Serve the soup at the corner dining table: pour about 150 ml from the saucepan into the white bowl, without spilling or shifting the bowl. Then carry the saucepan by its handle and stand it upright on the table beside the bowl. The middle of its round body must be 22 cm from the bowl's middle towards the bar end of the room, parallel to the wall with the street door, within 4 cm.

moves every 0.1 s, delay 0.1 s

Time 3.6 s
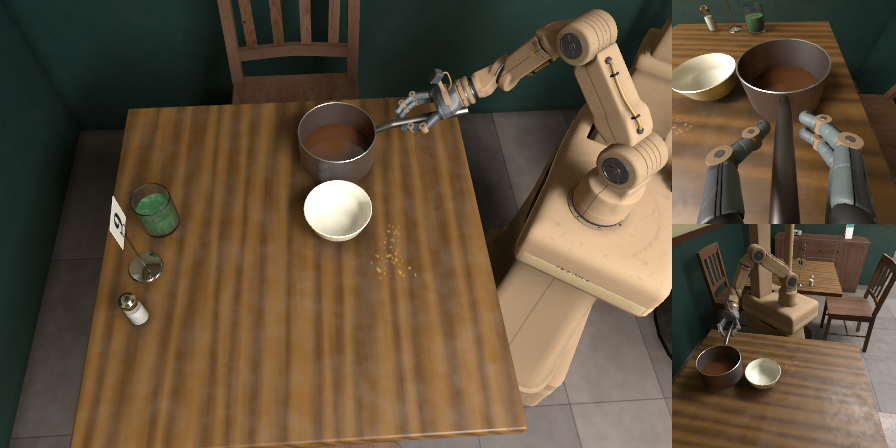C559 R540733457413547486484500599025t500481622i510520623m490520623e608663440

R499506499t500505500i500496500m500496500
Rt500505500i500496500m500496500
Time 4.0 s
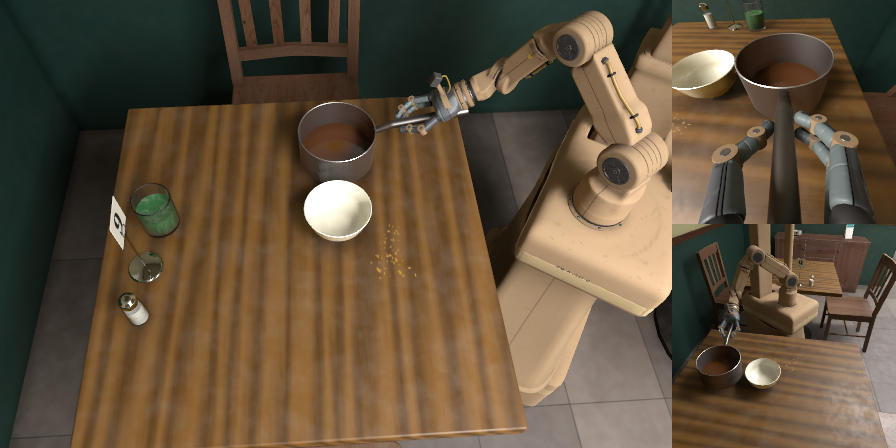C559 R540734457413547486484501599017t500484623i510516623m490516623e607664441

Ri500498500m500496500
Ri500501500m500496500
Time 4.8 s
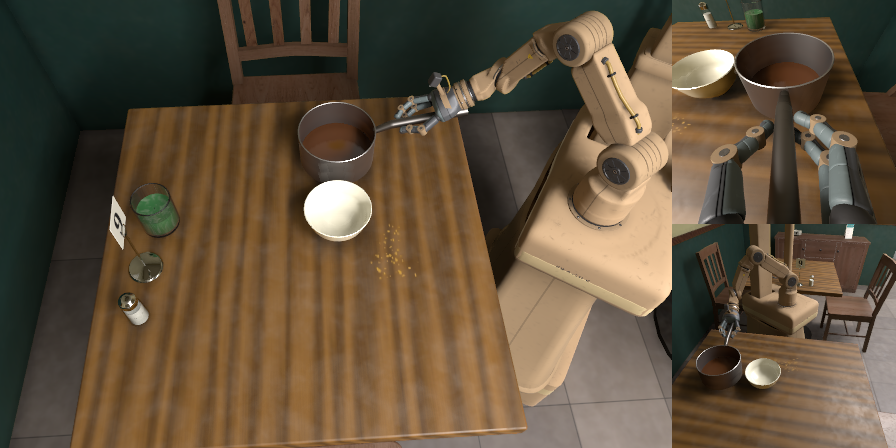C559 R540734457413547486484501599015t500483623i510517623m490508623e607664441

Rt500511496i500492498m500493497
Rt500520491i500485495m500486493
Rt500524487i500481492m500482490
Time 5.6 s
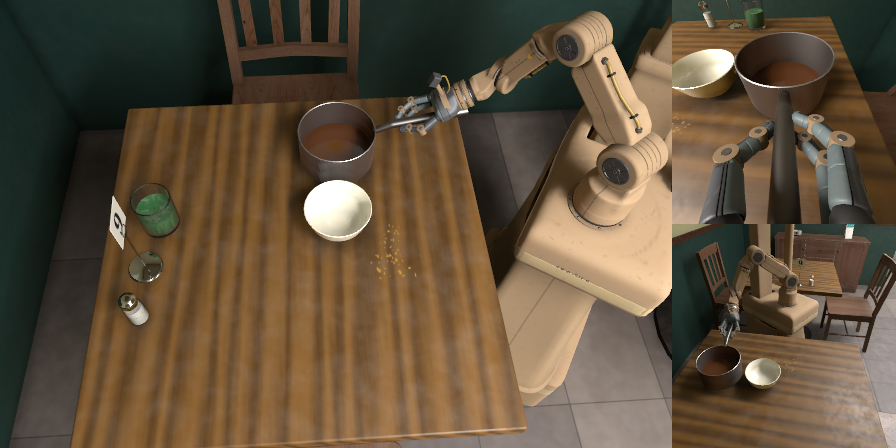C559 R540734457413547486484501599009t500486622i510514623m490505622e607664440

R500491500e500491501
R500483500t500519491i500485494m500488494e500484501
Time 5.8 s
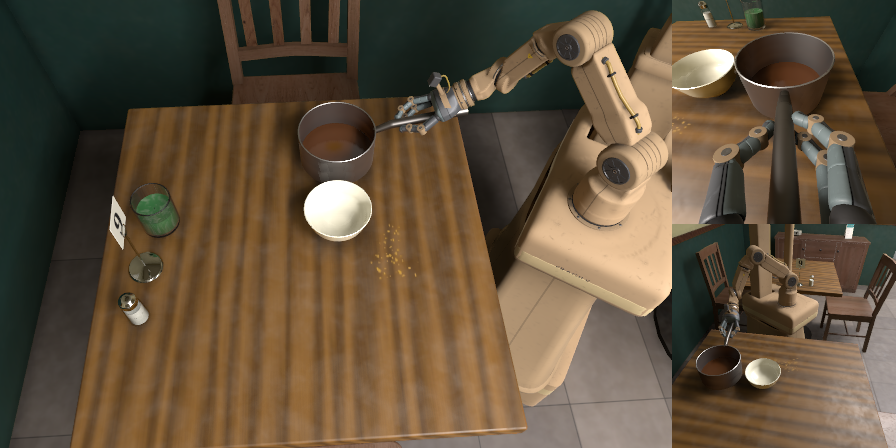C559 R540734457413548486484501599009t500486622i510514623m490505622e607663440

R500476500t500521489i500483493m500486492e501478500
R500471499500500503500t500523487i500481491m500484491e502475499
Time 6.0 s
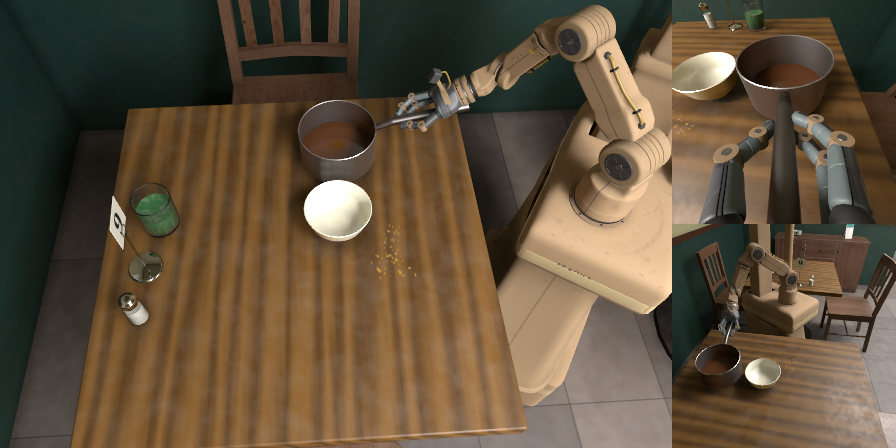C559 R540731457414549486484501599009t500486622i510514623m490505623e607659440

R500473499500500504500i500481492e502477500
R500477500t500523488e501480502
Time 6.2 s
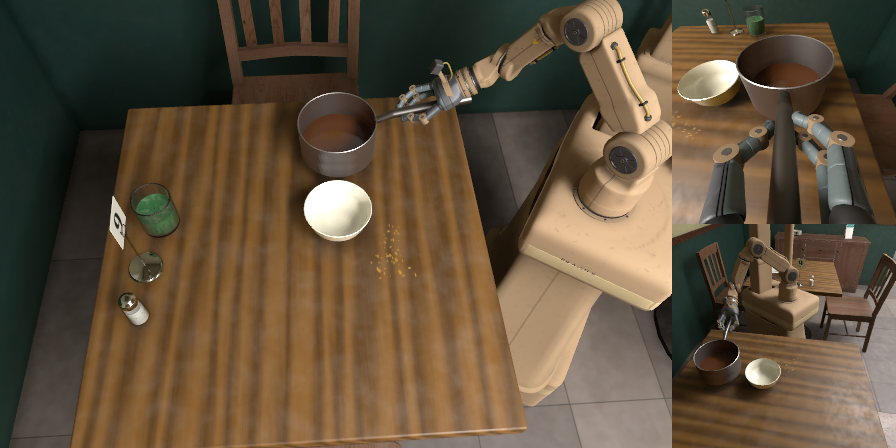C559 R540723457414549486484500599009t500487622i510514623m490505623e608651439

R500479500e501481502
R500479499499499504500e501481501
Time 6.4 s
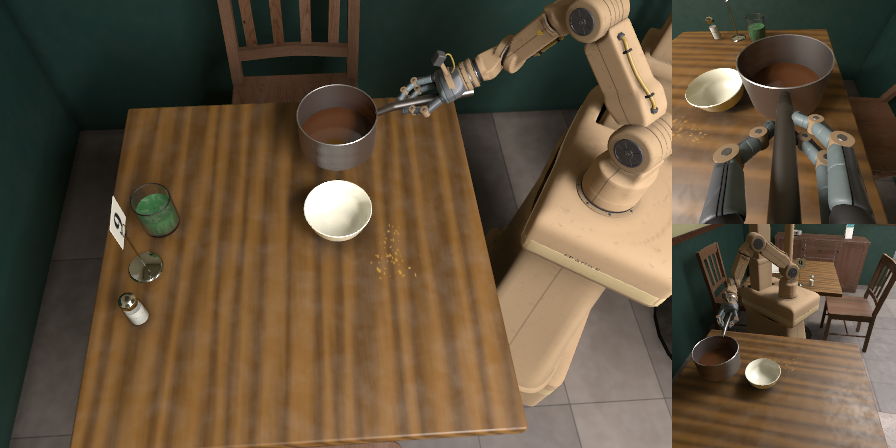C559 R540718457413548486484500599009t500487622i510514623m490505623e608646440

R500481499e500482502
R500480500500500504500e500481502
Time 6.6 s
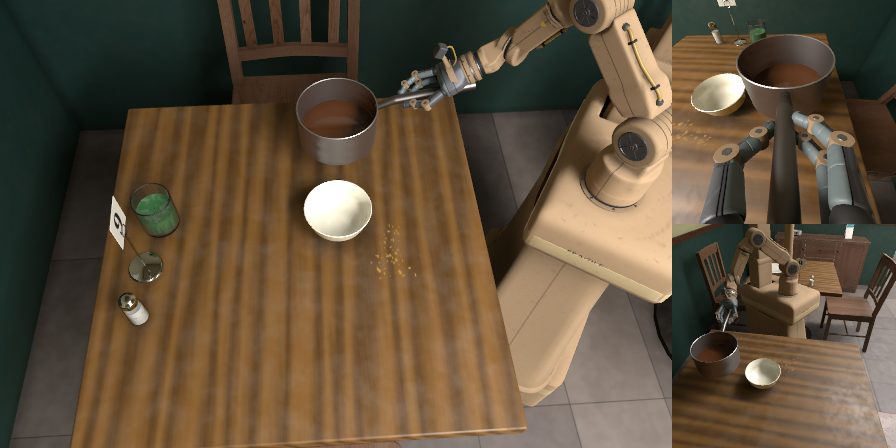C559 R540714456413548485484501599009t500487622i510514623m490505623e608642440

R500479500500500504500e500480501
R500481499e500481501
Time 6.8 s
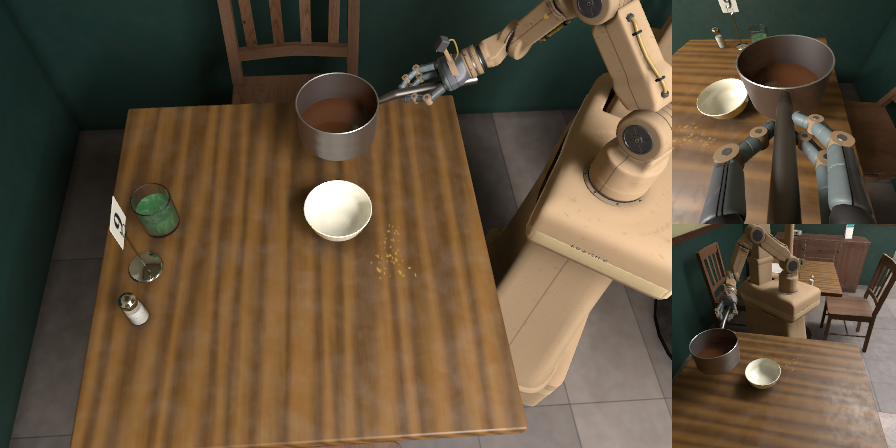C559 R540710457413547486484500599009t500487622i510514623m490505623e608640440

R500486499e499484503
R500493500e498492503
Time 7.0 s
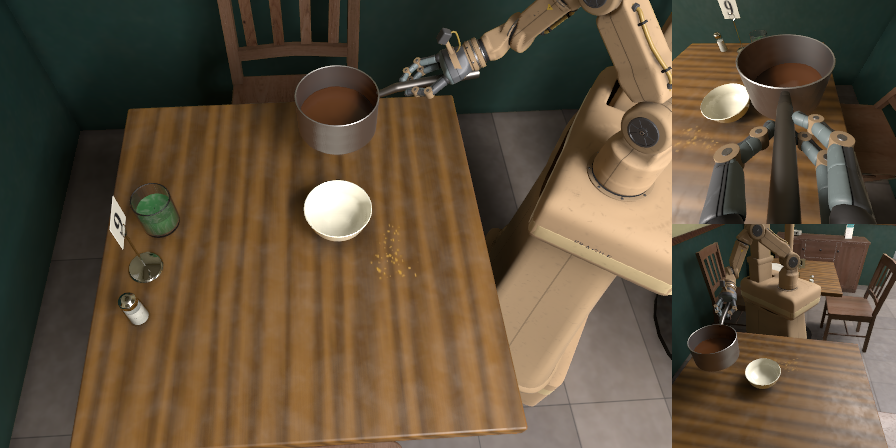C559 R540706457413547486484500599009t500487622i510515623m490505623e608636440

hold
hold
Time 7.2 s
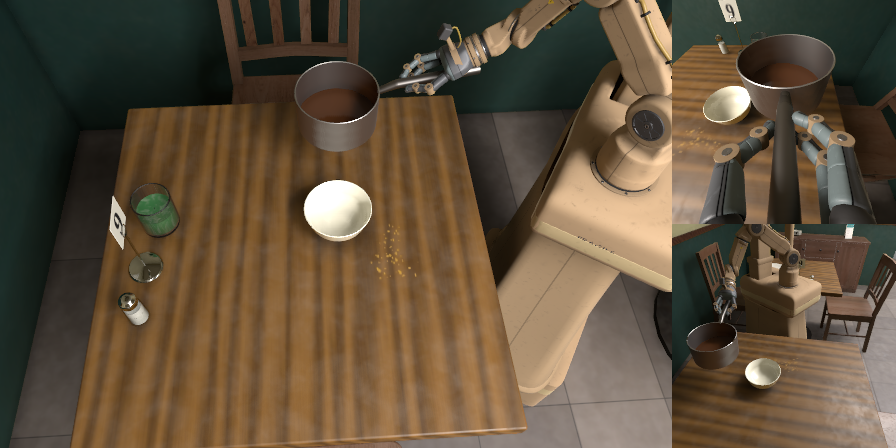C559 R540705457413547486484500599009t500487622i510514623m490505623e607634441

hold
hold
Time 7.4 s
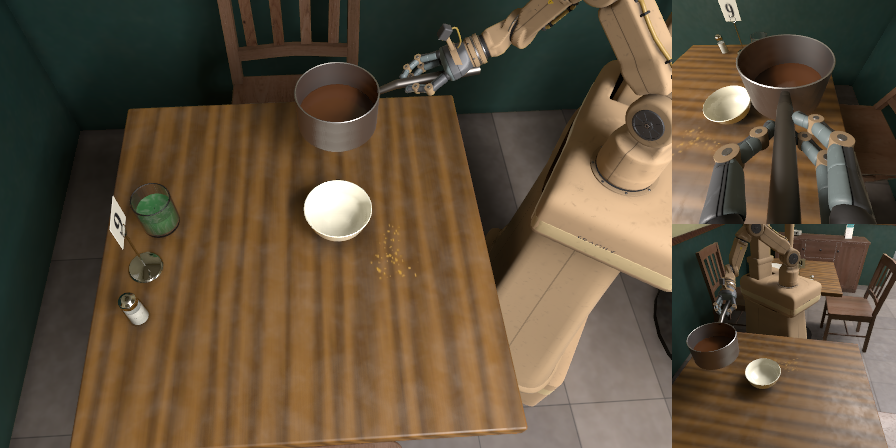C559 R540705457413547486484500599009t500487622i510515623m490505623e607634441

R501498499
R501497498501499502500
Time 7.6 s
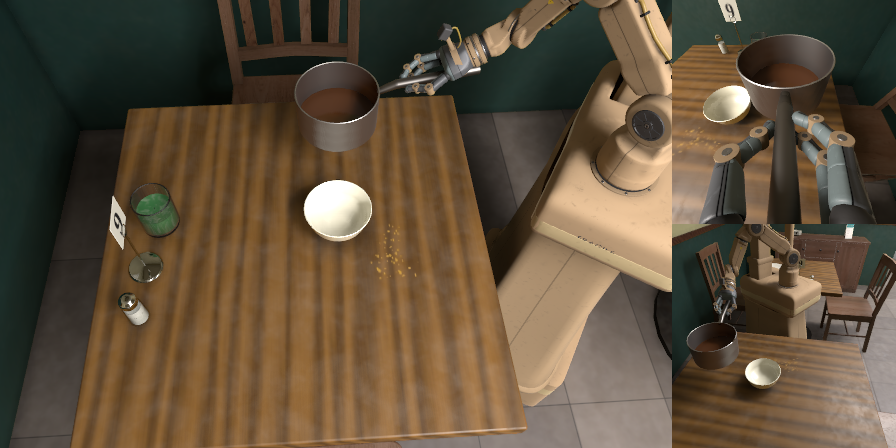C559 R540705457413547486484500599009t500487622i510515623m490505623e607634441

R500495496502498501500
R500494494502497500500
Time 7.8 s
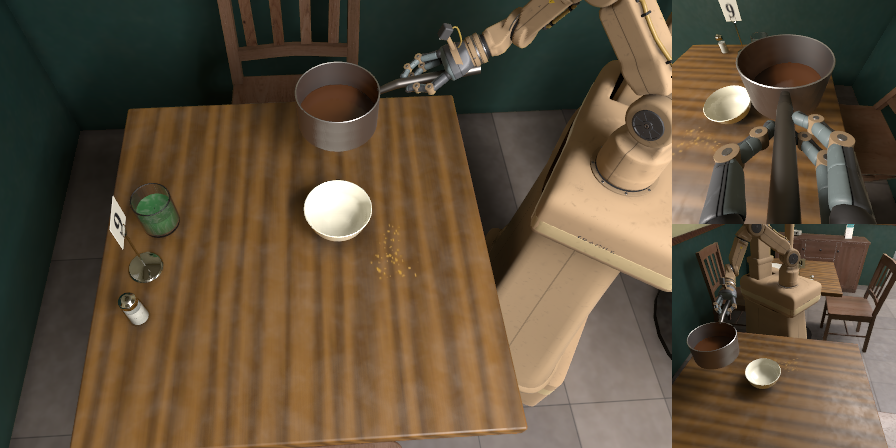C559 R540704456414548485483499599009t500487622i510515623m490505623e608633440

R501492492501496498500
R501491491501496497500
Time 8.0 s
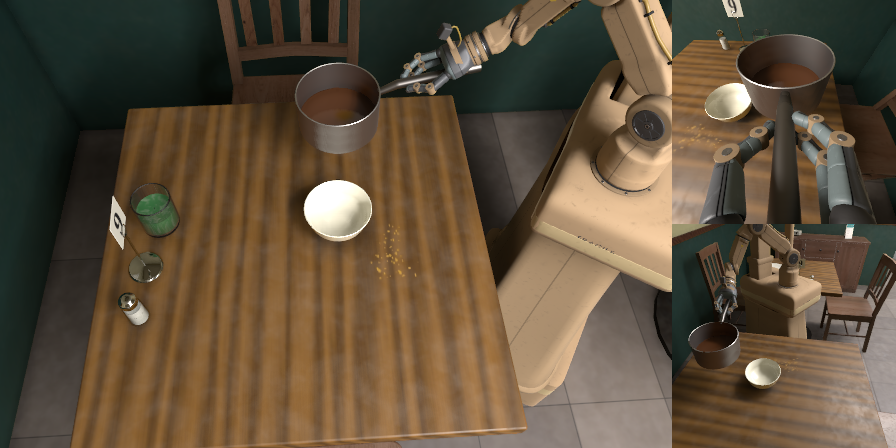C559 R541703455415551484481498598009t500487622i510515623m490505623e608631438

R501489488501496496500i500480491m500485492
R501487485502495494500
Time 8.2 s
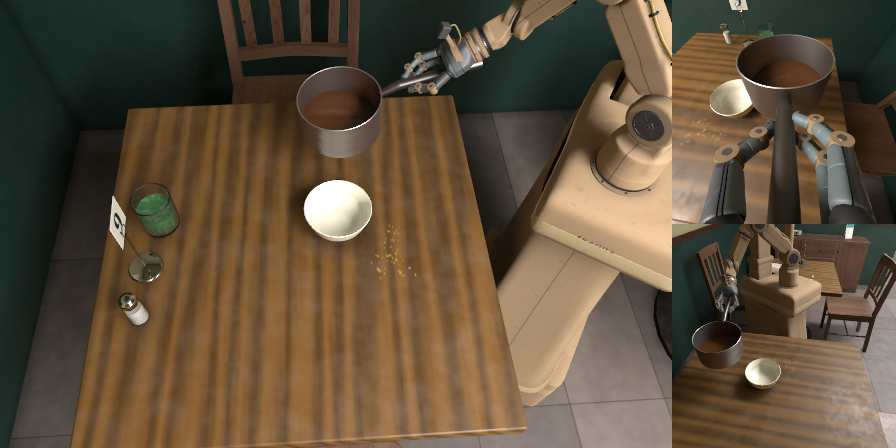C559 R541701453418555482478498597009t500487622i510515623m490505623e609628435

R502485482502496493500
R502485479501496493500
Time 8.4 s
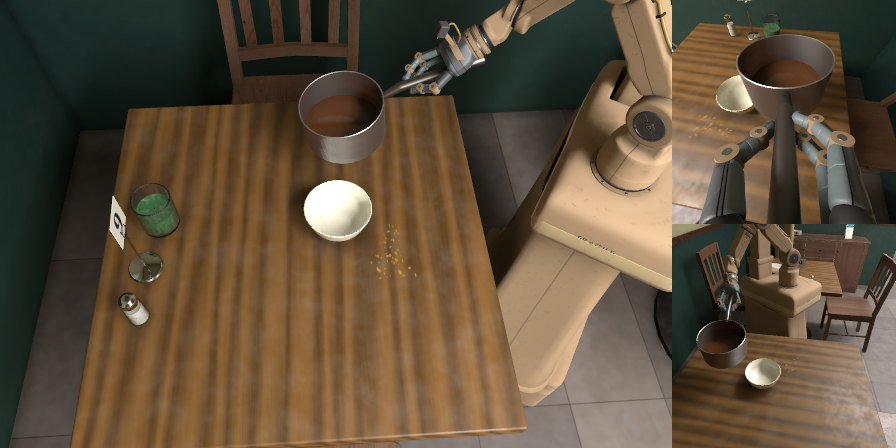C559 R541698449423562481474498597009t500487622i510514623m490505623e610624431

R503486478501497493500
R503487477502498493500
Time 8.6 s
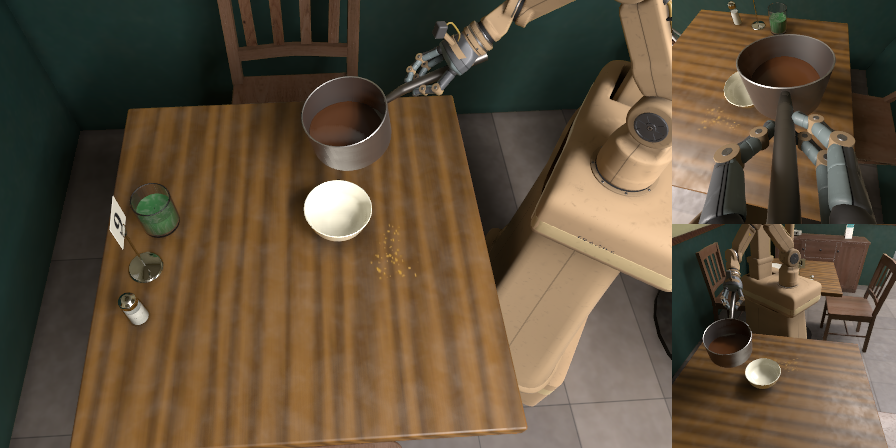C559 R542696446427566480472498596009t500487622i510514623m490505623e611623428

R504487477502498493500
R504489477501499494500
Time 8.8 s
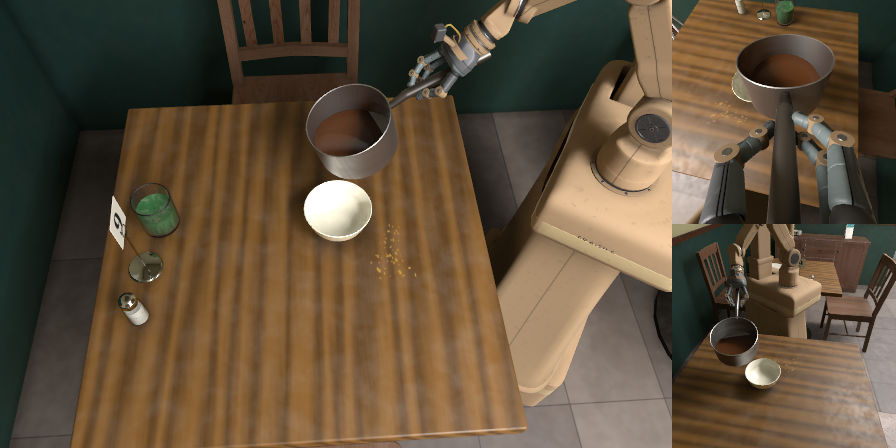C559 R543693441433572481471498596009t500487622i510514623m490505623e612620424

R505490477501500495500
R505491477501501495500
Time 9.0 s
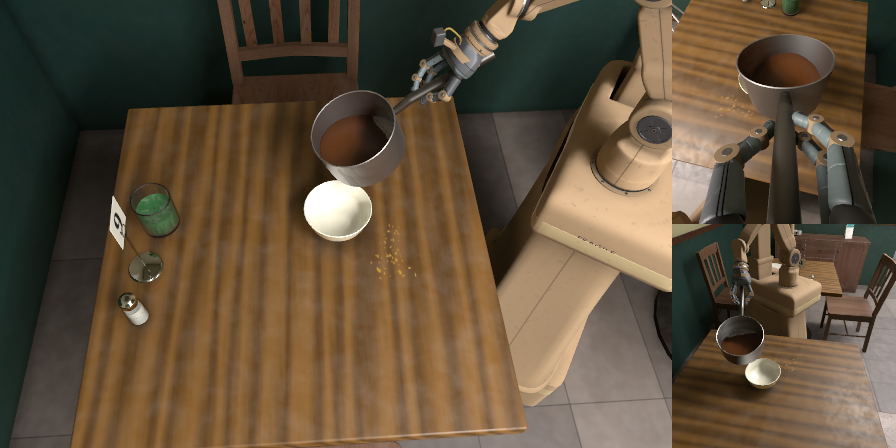C559 R544691436438576482470498595009t500487622i510514623m490505623e614618419

R505492477501501496500
R505494478500502496500
